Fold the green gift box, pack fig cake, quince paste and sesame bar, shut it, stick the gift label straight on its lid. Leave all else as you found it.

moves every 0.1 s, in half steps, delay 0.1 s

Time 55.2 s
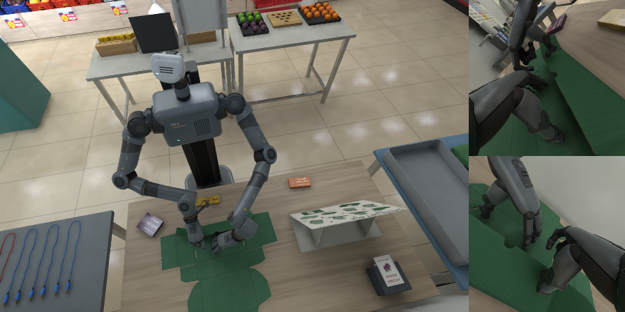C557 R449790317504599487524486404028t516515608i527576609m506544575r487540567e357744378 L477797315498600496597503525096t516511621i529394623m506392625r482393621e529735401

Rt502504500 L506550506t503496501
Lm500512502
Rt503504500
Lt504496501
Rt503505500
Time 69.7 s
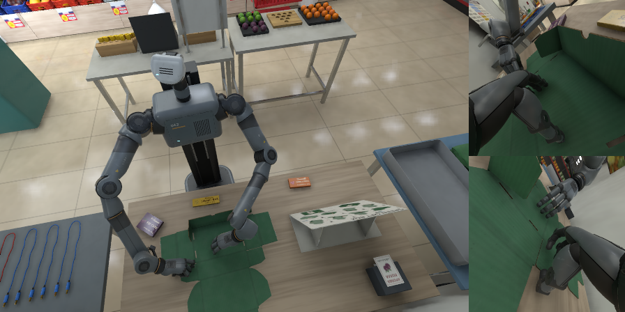C557 R431800283524593472596482522028t517516608i527576609m506544575r487540567e362709350 L477797314498600497597503524096t517512621i529394623m506393625r482393621e530735401

R511498500
R511494500t501503499
R513490498 Lt501495502
R513488498t501504498
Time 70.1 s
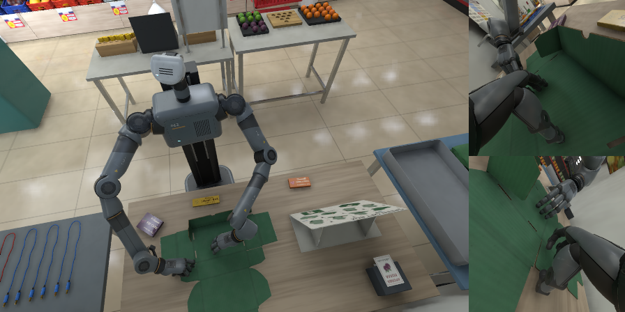C557 R431799283524593473596481522028t517515609i527576609m506544575r487540567e362708350 L477797314498600497597503524096t517513621i529394623m506393624r482393621e530735401

R514488500e500480494 Lm500512503
R516486501t500505498e498478496
R518482501e497482497
R520482502e496486499 Lt501495501m500511504
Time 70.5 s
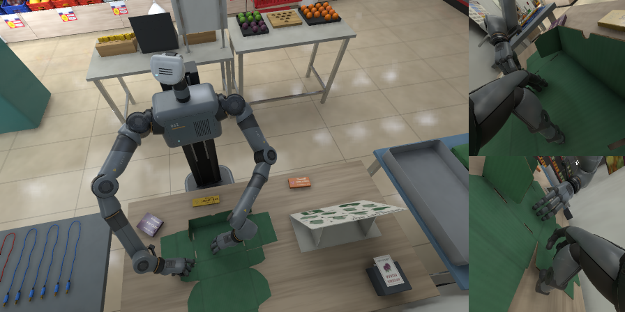C557 R431795283524593472596481522028t518516608i527576609m506544575r487540567e361705349 L476797314498600497597503524096t517513621i529394623m506394624r482393621e529735401

R523484502 Lm500510504
R524484501
R526486502
R527488504t501504499
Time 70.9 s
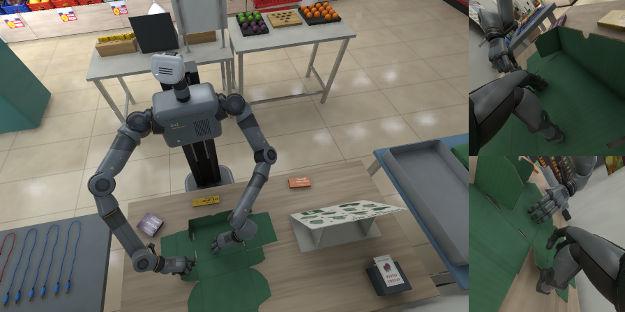C557 R433790284524593472596482522027t517517607i527576609m506544575r487540567e360701349 L477797314498600497597503525096t517512622i529394623m506393625r482393621e530735401

R526492502
hold
Lm500511502
R511512500t501502500
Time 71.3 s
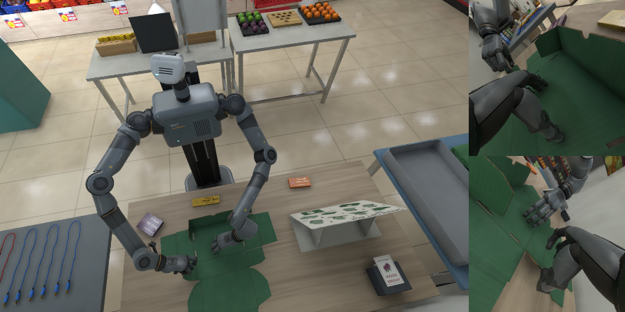C557 R436786284524593472596482522025t517518607i527576609m506544575r487540567e360699349 L477797315498600497597503525096t517512622i529394623m506393625r482393621e530735401

hold
hold
R511512500t502501501
R501508496503502497500
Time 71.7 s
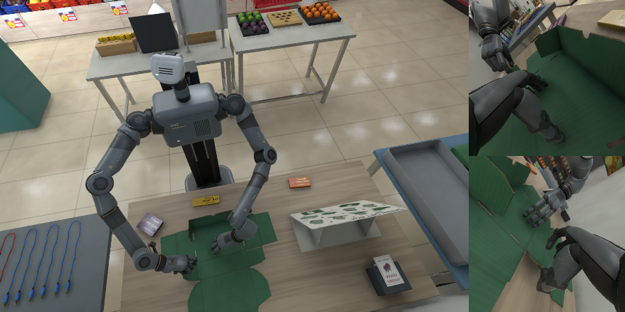C557 R436786284524593472596482522025t517518607i527576609m506544575r487540567e360699349 L477797314498600497597503525096t517512621i529394623m506393625r482393621e530735401

R484502488503504491500
R467506480503508489500
R458522477503510489500t500499500 L509544508
R466538478503510489500t499498500 L507544507m500511503
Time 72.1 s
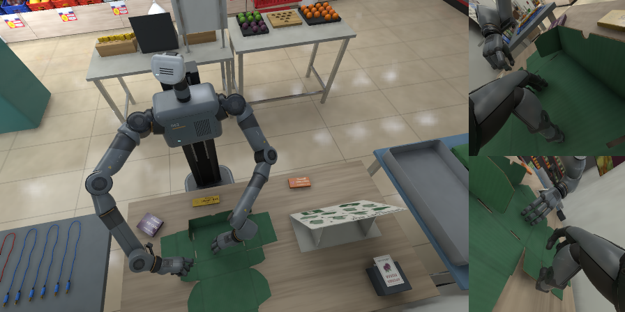C557 R431787282528592472595476518025t518519608i527576609m506544575r487540567e357701350 L477797315498600497597503525096t517512622i529394623m506393624r482393621e530735401

R481548482502510486500
R494550486503508489500
R505542489
R515526493
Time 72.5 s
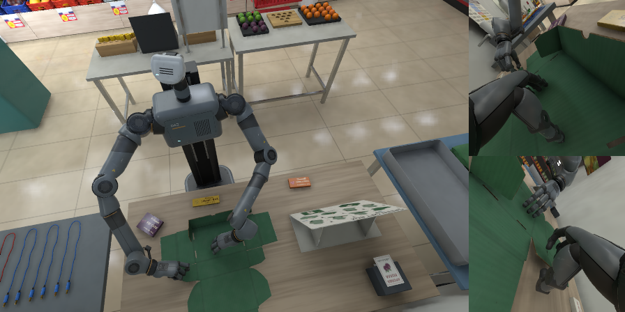C557 R427795280535590472594467512026t518517608i527576609m506544575r487540567e358710352 L477797314498600497597503525096t517512621i529394623m506393624r482393621e529735401

R523516497
R525508499
R527504501
R525502499499500499500
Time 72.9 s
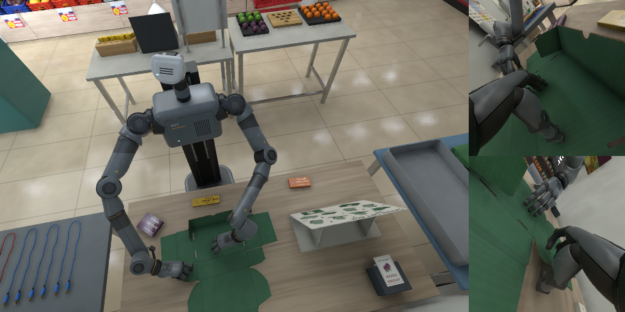C557 R432797280535590472594467512026t518517608i527576609m506544575r487540567e361713352 L477797314498600497597503524096t517512621i529394623m506393624r482393621e529735401

R520496500498498493500
R517488500497496489500 L509544508
R518476501498496487500
R524470501498496490500
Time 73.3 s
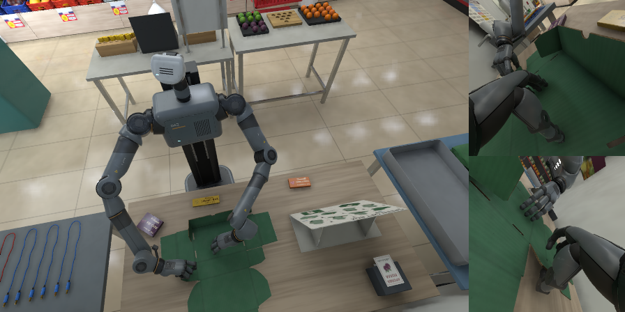C557 R436794282540587471592462514027t518517608i527576609m506544575r487540567e360714353 L477797314498600497597503524096t517512621i529394623m506393624r482393621e529735401

R528470502 Lm500510503
R533472501
R538474501503500500500
R541480500506500503500
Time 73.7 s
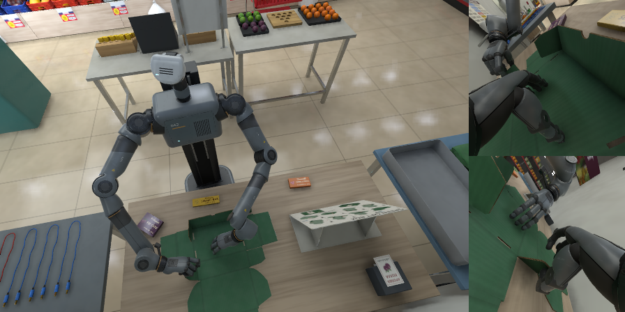C557 R442787283543585471590460515027t518516608i527576609m506544575r487540567e358711352 L477797314498600497597503524096t517512621i529394623m506393625r482393621e529735401

R544486500509502505500
R550492500510502510500
R552502500510502515500t499501500
R551510499510504518500
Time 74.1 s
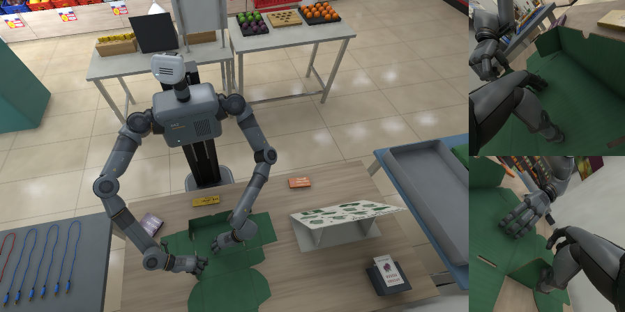C557 R452784284538589475592464512027t518516608i527576609m506544575r487540567e362707350 L477797314498600497597503524096t517512621i529394623m506393625r482393621e529735401

R550518500509506520500
R544524500509504520500
R540530499509504520500
R534532499507504515500
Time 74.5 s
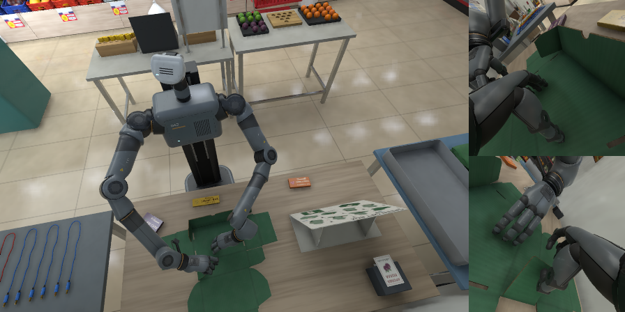C557 R461787286524595480597477507026t517517608i527576609m506544575r487540567e373703345 L477797314498600497597503525096t517512621i529394623m506393625r482393621e529735401

R525532499504500504500t501500499
R516532498
R508532497500500494500
R507528496500500494500
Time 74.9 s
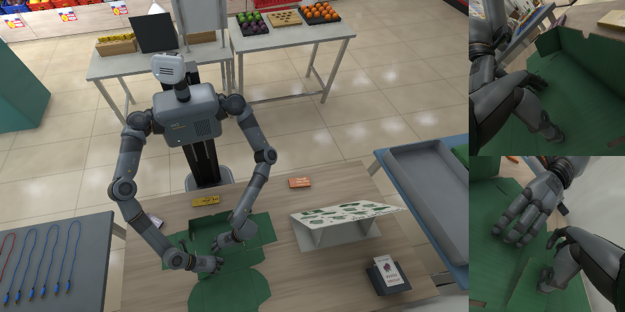C557 R465793287521596482598480506026t517517607i527576609m506544575r487540567e381705344 L477797314498600497597503524096t517512622i529394623m506393625r482393621e529735401

R507526496500500494500
R506520494t500499500
R503512494501500499500
hold
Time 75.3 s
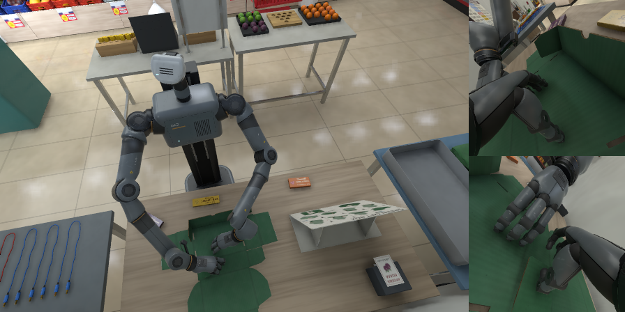C557 R466796287524595482597476506026t517517607i527576609m506544575r487540567e381710346 L477797314498600497597503524096t517512622i529394623m506393625r482393621e529735401

R501506496
Rt500499501
Lm500510502
hold
hold
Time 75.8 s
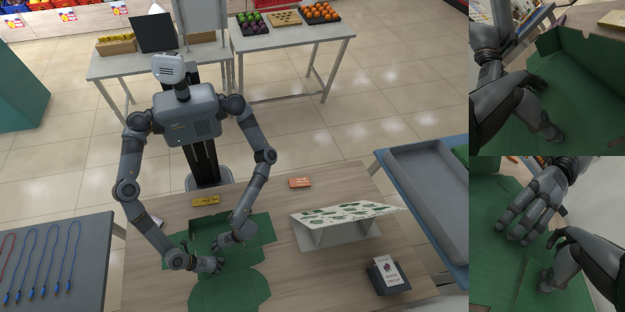C557 R466796287525595482597476506027t517516608i527576609m506544575r487540567e382710346 L477797314498600497597503525096t517512622i529394623m506393624r482393621e529735401

hold
R503506494
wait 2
R494480492500500506500t500501500e493464490 L509544508m500511503
R483456489500500508500
R463450487496500499500
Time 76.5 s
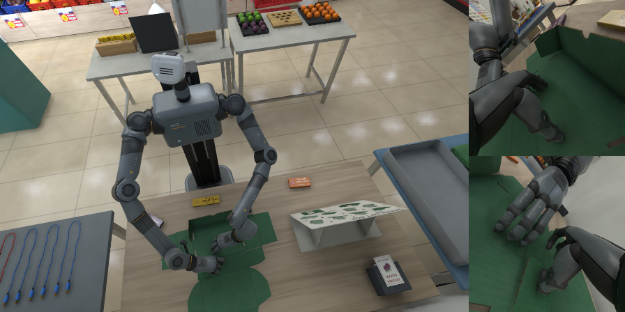C557 R466795287523596482597478506027t517516608i527576609m506544575r487540567e381708345 L477797314498600497597502524096t517512621i529394623m506393624r482393621e529735401

R449460487494498486500
R439472486492494476500
R436486486489494473500
R442504489490496479500 Lm500511504
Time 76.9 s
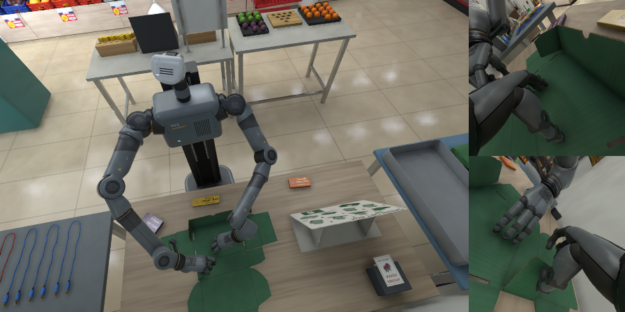C557 R456784285531592478595470509026t517517608i527576609m506544575r487540567e368703346 L477797314498600497597502525096t517512622i529394623m506393624r482393621e530735401

R449512496493496487500
R453512529500494503500
R452510565507492513500
R438512571513490518500
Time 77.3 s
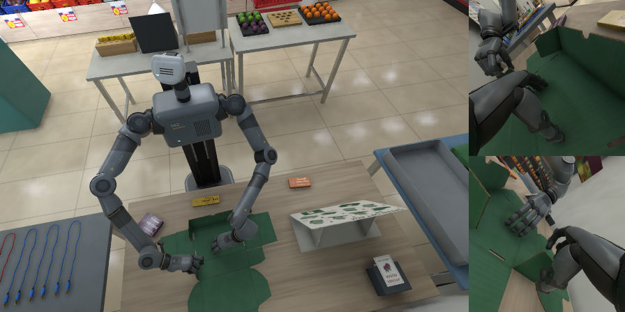C557 R444784287540588474592463515026t517517608i527576609m506544575r487540567e357706351 L477797314498600497597503524096t517512622i529394623m506393625r482393621e530735401

R422516558515490519500
R412518535515490519500
R404522516515488519500 Lm500511502
R400526507513488521500e494472500
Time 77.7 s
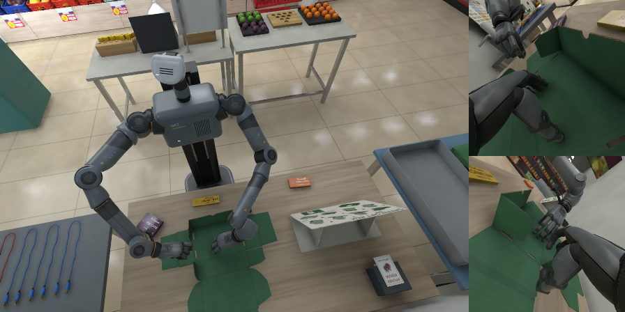C557 R427786301529594484595474518026t517517608i527576609m506544575r487540567e347696355 L477797315498600497597503525096t517512622i529394623m506393625r482393621e530735401

R400530504513490521500e499478499
R411548503510494515500 L507544507
R431564500506496508500 L509544508
R462554499504498504500
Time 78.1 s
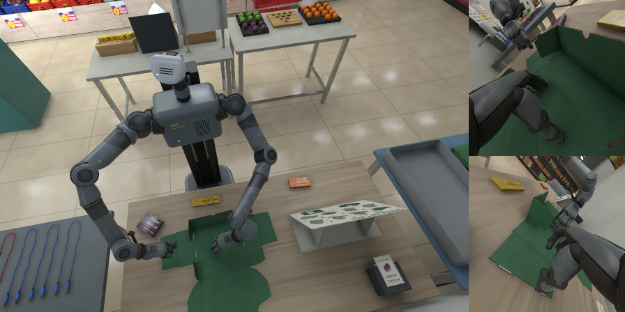C557 R406793304517598493596485524026t517517608i527576609m506544575r487540567e345693356 L477797314498600497597503524096t517512621i529394623m506393624r482393621e529735401

R489532495
R501518493
R503514494
hold
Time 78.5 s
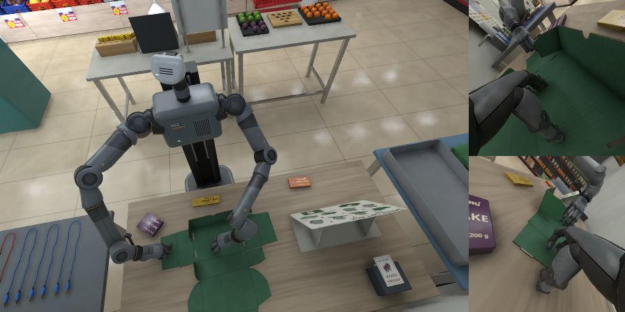C557 R401800304516599495596486524026t517517608i527576609m506544575r487540567e346698356 L477797314498600497597503524096t517512621i529394623m506393624r482393621e529735401

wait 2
Rt500499500
hold
Lm500510503
R508506500
R516506504
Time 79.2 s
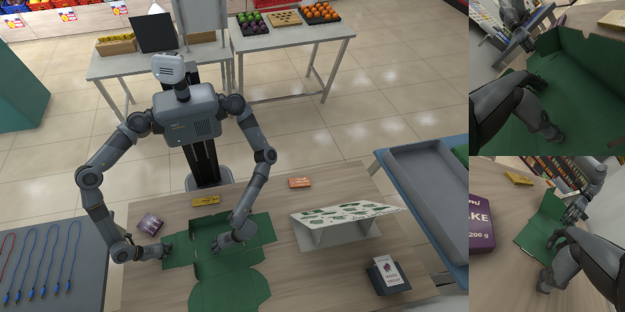C557 R401800304515599494596486524027t517517607i527576609m506544575r487540567e346698356 L477797314498600497597503525096t517512621i529394623m506393624r482393621e529735401

R518506504
R517506500
R517506500
R516506498t500500501
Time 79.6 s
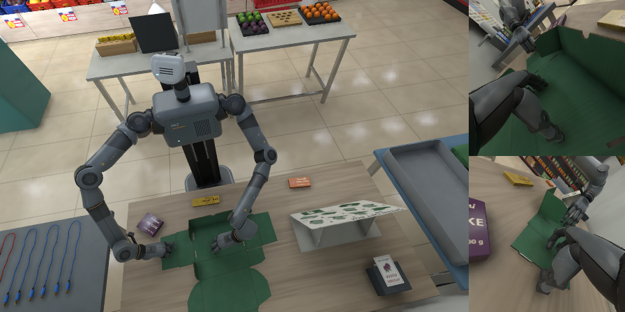C557 R404800306515599494596486524027t517516607i527576609m506544575r487540567e346697356 L477797314498600497597503525096t517512622i529394623m506393624r482393621e529735401

R513506498
Rt500502500
Rt500503499
hold
Rt500504499
hold
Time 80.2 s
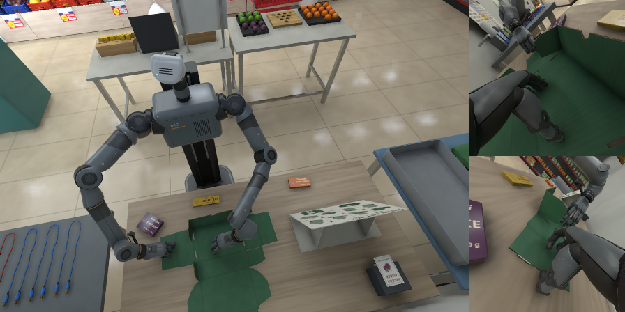C557 R404800306515599494596487524029t517515608i527576609m506544575r487540567e346697356 L477797314498600497597503525096t517512621i529394623m506393624r482393621e530735401

R510504498
R511500497t500505499
R513496498t501505498
R513492498t501506498
R513488498
R516484498
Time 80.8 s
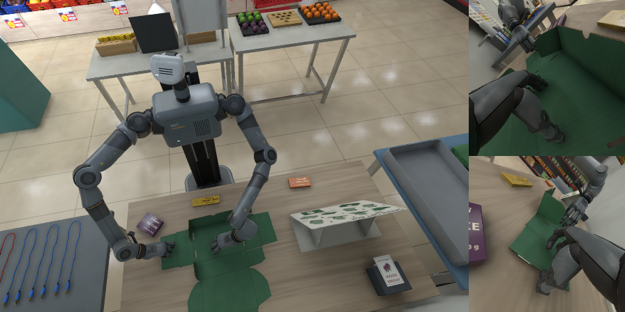C557 R404799306515599494596487524028t517515609i527576609m506544575r487540567e346696356 L477797314498600497597503524096t517512621i529394623m506393624r482393621e530735401

R517482500t501506497
R518482501t501507497
R521482501
R524480501
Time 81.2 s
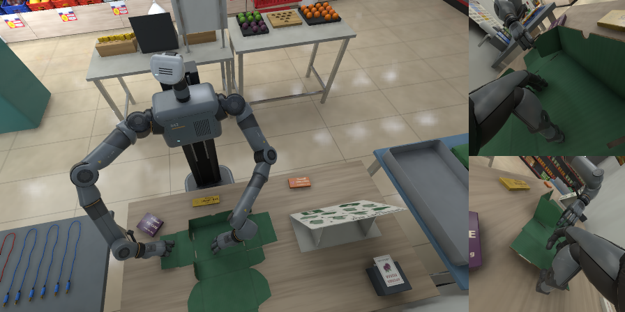C557 R405794306515599494596487524027t517517608i527576609m506544575r487540567e345693357 L477797314498600497597503524096t517512621i529394623m506393624r482393621e530735401

R527480504
R528482505t500505498
R530484504
R530486504t501504499
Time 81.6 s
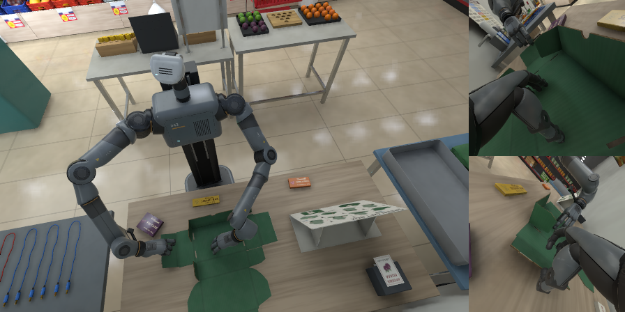C557 R407789306515599494596487524025t517518606i527576609m506544575r487540567e344690357 L477797314498600497597503524096t517512621i529394623m506393624r482393621e530735401

R527492504t501503499
R518502501t501502500
Rt501501500
Rt501500501
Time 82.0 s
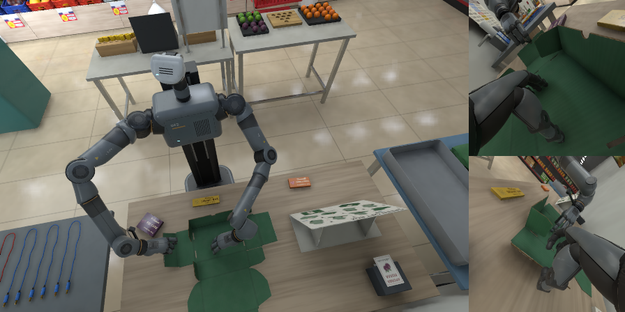C557 R410786307515599494596487524024t517520606i527576609m506544575r487540567e344688357 L477797315498600497597503525096t517512621i529394623m506393625r482393621e530735401

Rt501500501 L507544507
Rt501500501
R508510500t501500501
Rt501500501
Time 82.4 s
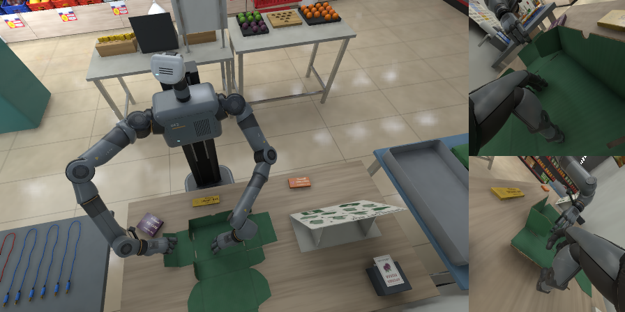C557 R410786307515599494596487524025t517518607i527576609m506544575r487540567e344688357 L477797315498600497597503525096t517512621i529394623m506393624r482393621e529735401

R490510493503500494500t501500501
R466508487504500490500t501500501
R451516481503500489500
R454530481504500487500t500499500e500526503
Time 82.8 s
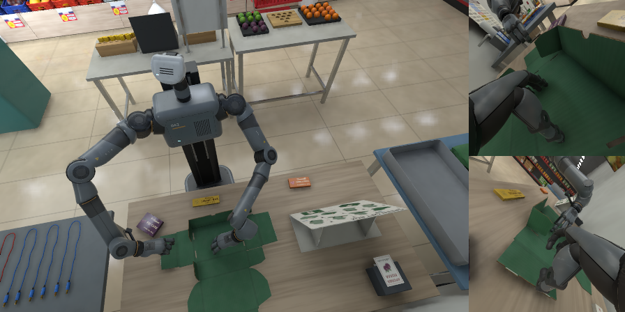C557 R406786306520598495595482524026t518518608i527576609m506544575r487540567e343689358 L477797314498600497597503525096t517512622i529394623m506393625r482393621e529735401

R470544485504498487500
R484550488503498489500
R497548492503500494500
R507536493
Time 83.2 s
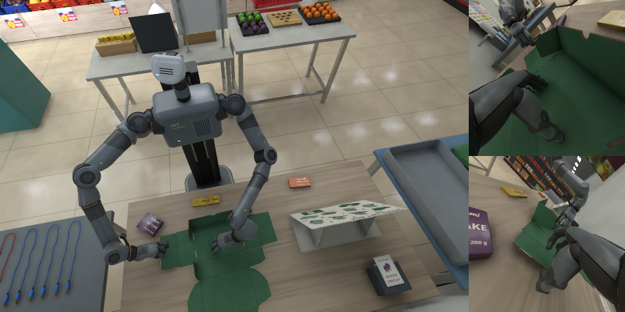C557 R400795305528596498593473525026t518517608i527576609m506544575r487540567e344697358 L477797314498600497597503524096t517512622i529394623m506393625r482393621e529735401

R517522497500500500500
R523512499
R527506501
R527502501
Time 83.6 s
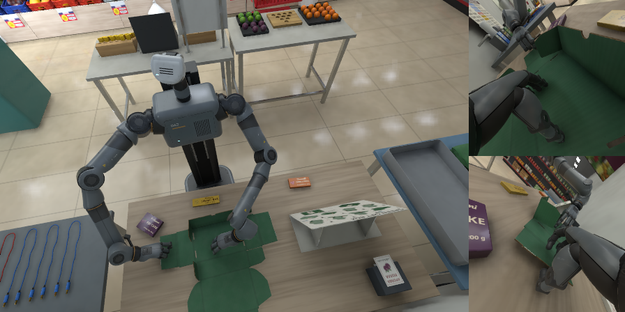C557 R403798305529596498593473525026t518517608i527576609m506544575r487540567e346701357 L477797314498600497597503524096t517512622i529394623m506393625r482393621e529735401

R523492499501500496500
R516478498503500491500
R517464500504498487500
R525450499502498483500t499500500
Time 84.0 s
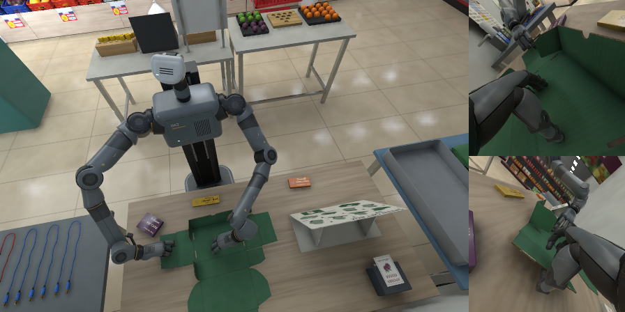C557 R407794306533594498592469525027t518517608i527576609m506544575r487540567e346700357 L477797314498600497597503524096t517512621i529394623m506393625r482393621e529735401

R534444502501498484500 L509544508
R537442502500498492500
R543444505498500496500
R550444506497500500500e492462503
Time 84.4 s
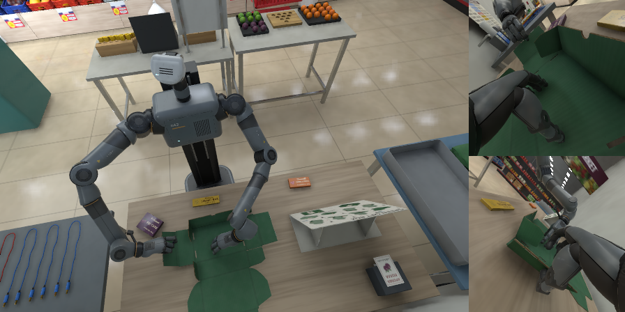C557 R415781308541591499588461526027t517516608i527576609m506544575r487540567e342695359 L477797314498600497597503524096t517512621i529394623m506393625r482393621e529735401

R554448507496500502500e496460502
R560454510496500502500
R564462511496500502500t500501499
R565470510496500502500
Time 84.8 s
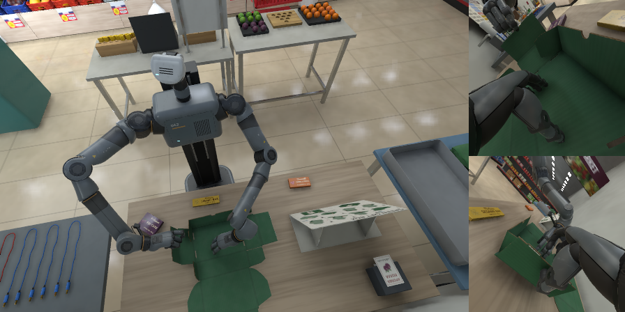C557 R426770311540591495589462527027t517516608i527576609m506544575r487540567e341687359 L477797314498600497597503524096t517512621i529394623m506393625r482393621e529735401

R571480510494500506500
R574488510495502514500
R571498510496504518500
R568504510498504520500
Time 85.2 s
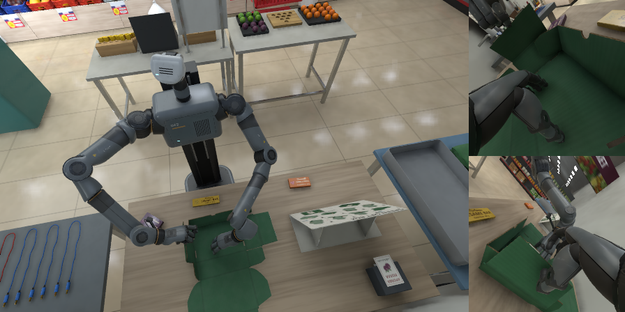C557 R441765314534594490591470528026t517517607i527576609m506544575r487540567e345684357 L477797314498600497597503524096t517512621i529394623m506393625r482393621e529735401

R561512508498504520500 Lm500509502
R551514504496504516500t501500500
R533512501497502511500 L507544507
hold
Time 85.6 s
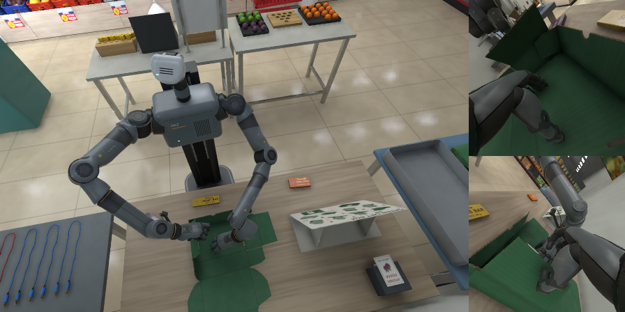C557 R452767317521597487595483526026t517517607i527576609m506544575r487540567e354679351 L477797314498600497597503524096t517512622i529394623m506393624r482393621e529735401

Rt500500501 Lm500510503
hold
hold
R503506494
hold
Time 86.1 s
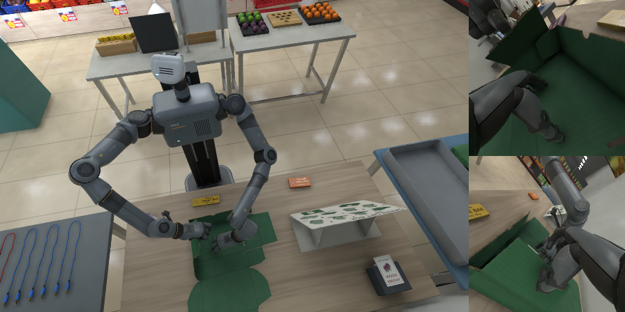C557 R453767317520597487595484526026t518517608i527576609m506544575r487540567e356678350 L477797314498600497597503524096t517512621i529394623m506393624r482393621e529735401

R506508494
Lm500510504
hold
hold
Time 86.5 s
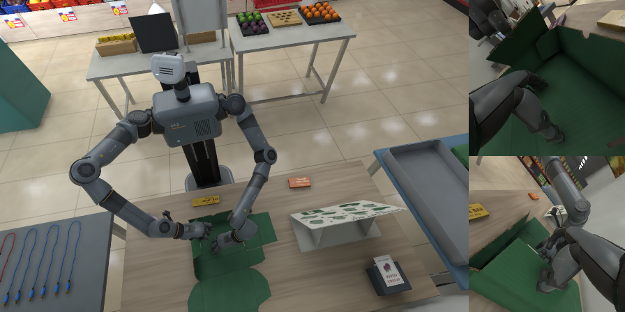C557 R453767317520597487595484526026t517517608i527576609m506544575r487540567e357678350 L477797314498600497597503524096t517512621i529394623m506393624r482393621e529735401

hold
hold
Rt500500499
Lm500509502
hold
